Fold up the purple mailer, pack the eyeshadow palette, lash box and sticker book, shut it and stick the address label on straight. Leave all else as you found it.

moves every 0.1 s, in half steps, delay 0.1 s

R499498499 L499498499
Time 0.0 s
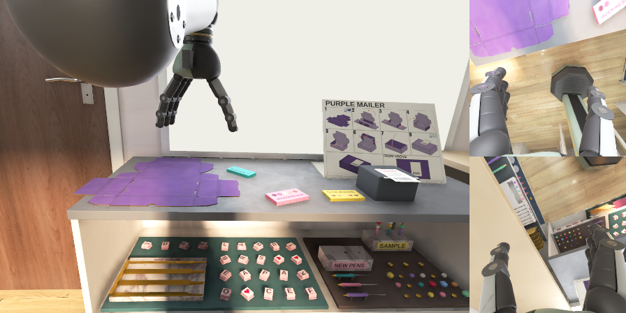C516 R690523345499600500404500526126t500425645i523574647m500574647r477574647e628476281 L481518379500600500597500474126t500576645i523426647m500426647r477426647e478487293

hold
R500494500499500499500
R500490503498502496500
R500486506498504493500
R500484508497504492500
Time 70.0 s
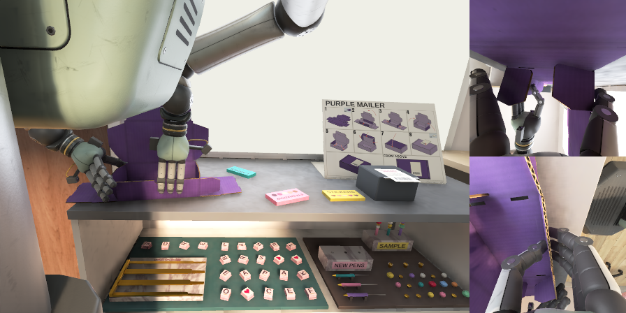C516 R459566404489599504516506401000t500493644i523506646m500507646r477508647e532460393 L424565415583556505495499600126t500586639i523403634m500402633r477401631e332474360

R491502478503514500500 L501498493499502501500
R492502482501510499500 L501498493
R495502485500508500500
R498502490500506500500 L501500496500500500500t500500501
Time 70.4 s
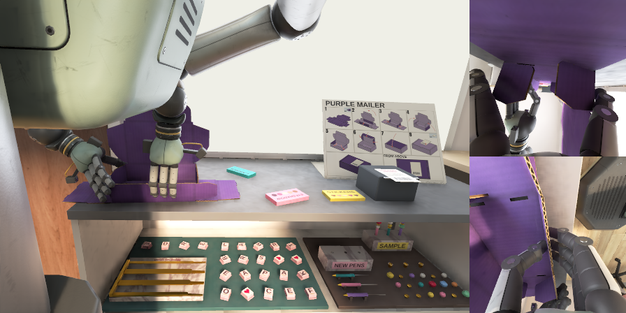C516 R456567399490599506507507400000t500493644i523506646m500507646r477508647e530462394 L424565414583556503496500600126t500586639i523402633m500402633r477401631e332474359

R500500494500504500500 Lt500500501
Lt500499500
hold
hold
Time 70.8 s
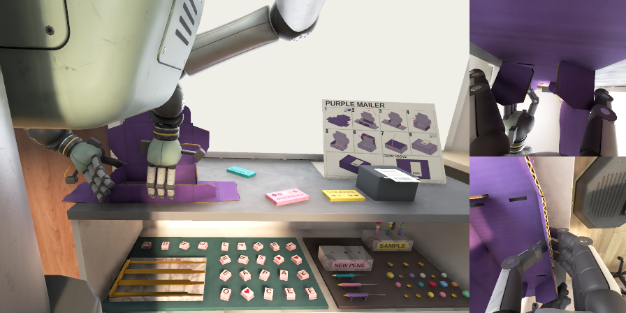C516 R456567398490599507504507400000t500493644i523506646m500507646r477509647e529462394 L424565414583556503496500600126t500586639i523402633m500402633r477401631e332474359

Lt500496502i500500498m500496496r500504502
Lt500499500i500504500r500507504
L503502497i500508502r500510506
Rt500521488i500489495r500481491 L503504497503500500500t500501499i500508502m500498498r500511507
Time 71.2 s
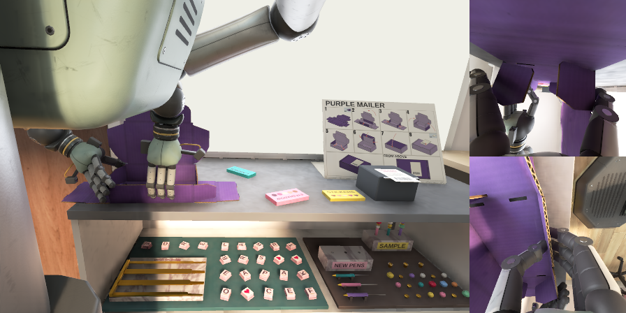C516 R456567398490599507504507400000t500493644i523506646m500507646r477509647e529462394 L424565414583556503496500600126t500585639i523403634m500400630r477405633e332474359

L501506499504500501500t500502499i500505502r500511508
L501506499504500501500t500502499i500506505r500502502
L501506499t500502499i500508506r500500499
Li500511507
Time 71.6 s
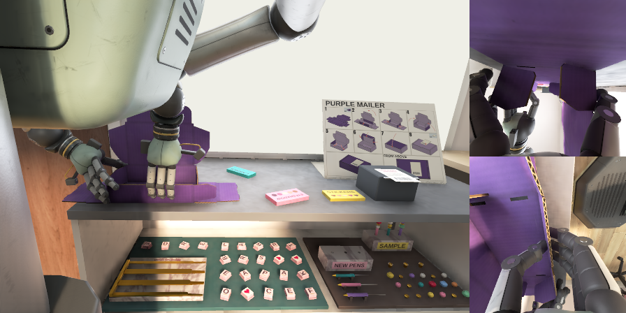C516 R456567398490599507504507400000t500493644i523506646m500507646r477508647e529462394 L424567414583556504496498600126t500588637i523413639m500398629r477411638e332475359

Li500512507
Li500512504
Rt500516492i500491496m500490496r500486494 Lt500496502i500500499m500501501
Rt500506498i500497499m500496499r500495499 Lt500486507i500501500m500505504r500505503
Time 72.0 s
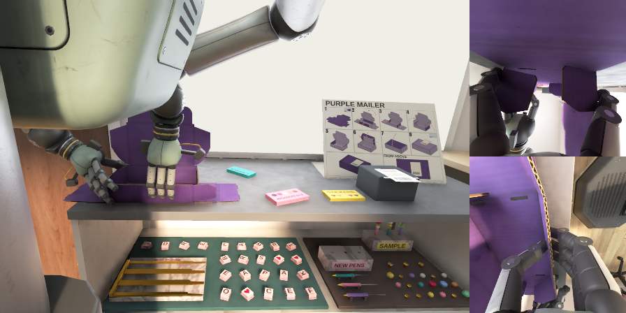C516 R456567398490599506504507400000t500493644i523506646m500507646r477508647e529462394 L424567414583556504496498600126t500589637i523423645m500398629r477411636e332475359

Rt500499500i500500499m500501500r500501500 Lt500476510i500506502m500509507r500510505
Ri500500499 Lt500480509i500509504
R501502499t500499499i500500499m500501499r500501499 Lt500484507i500512505m500508505r500511506
Ri500501500r500501500 Lt500488505i500517506m500506503
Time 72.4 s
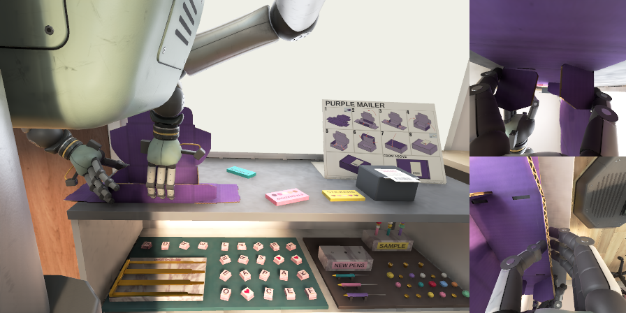C516 R456567398490599507504507400000t500491644i523508647m500509646r477509647e529462394 L424567414583556505496498600126t500576643i523423644m500405635r477416639e332475359

Rt500498500i500502500m500503500r500503500 Li500519507m500505503
Rt500493500i500508500m500507500r500507500 Lt500485505i500523507m500507503r500505503
Rt500487501i500512500m500510501r500509500 Lt500481507i500526507m500510504r500507504
Rt500486501i500514500m500512501r500511500 Lt500480506i500527506m500510503
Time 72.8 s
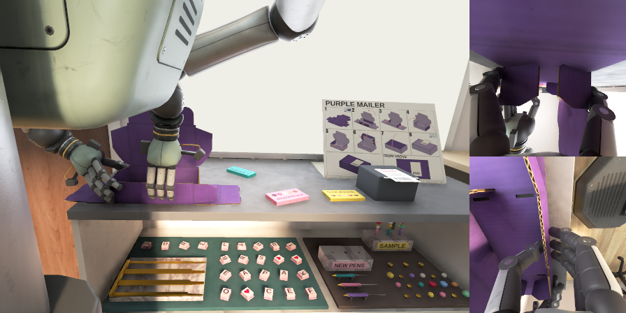C516 R456567398490599506504507400006t500488644i523511646m500512646r477512647e529463394 L424567414583556504496498600126t500573644i523425646m500413639r477423643e332475359

Rt500487501i500512500m500512501r500511500 Lt500479506i500529506m500507503r500506503
Rt500488500i500510500m500512500r500511500 Lt500478506i500531506m500505502r500507503
Rt500488500i500510500m500512500r500512500
Rt500488500i500511500m500512500r500512500 Li500533507
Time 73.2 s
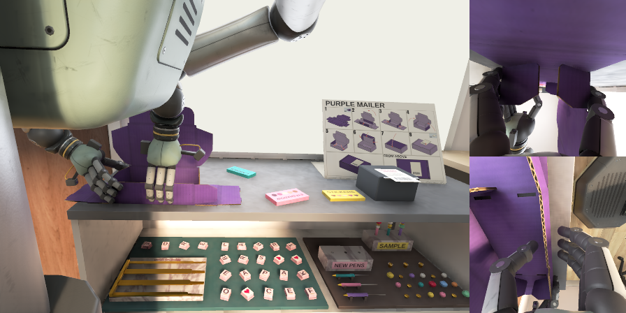C516 R456567398490599506504507400035t500473645i523526646m500526647r477525647e529463394 L424567414583556504496498600126t500572645i523424645m500423642r477423644e332475359

Rm500507500
Lt500480505m500502501r500506502
Lt500482505i500532507r500505502
Lt500483505r500504502
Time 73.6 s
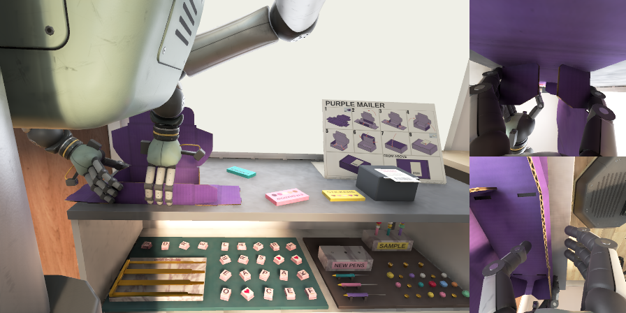C516 R456567398490599507504507400056t500462645i523536646m500536647r477536647e529463394 L424567414583556504496498600126t500573645i523424645m500423642r477423644e332475359

Lt500484505r500503502
Lt500485505r500502501
R501496499 Lt500481506i500535507m500504502r500504502
R504478498 Lm500505502
R504460498 Li500535507
R506446500e513462498 Lm500505502e501504501
R511438502499500504500e530456495
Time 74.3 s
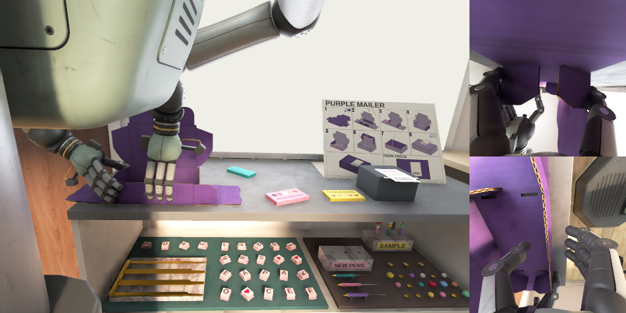C516 R456561398490599506504507400057t500462645i523537646m500536647r477537647e531458393 L424567414583556504497499600126t500574645i523425645m500424643r477423644e332475359

R526438508494496519500 Lt500481506i500536507r500502501
R542446514490492529500
R547458517488492533500 Li500536506m500506502r500501500
R540470516490494529500
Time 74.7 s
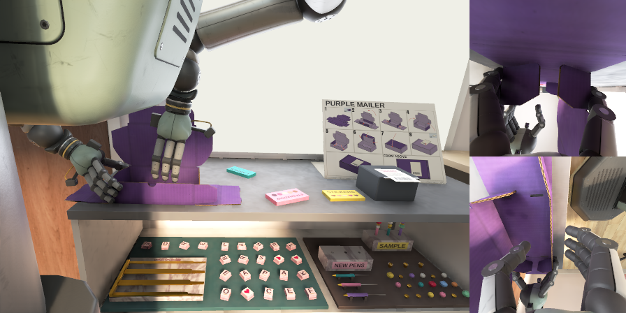C516 R461550400478598502506504400057t500462645i523537646m500536647r477537647e545453389 L424567414583556504497499600126t500574645i523425646m500425643r477423644e332475360

R521484506495496517500
R506494503 Lt500482505i500537506
R499500499499500501500
Lm500507503r500499500
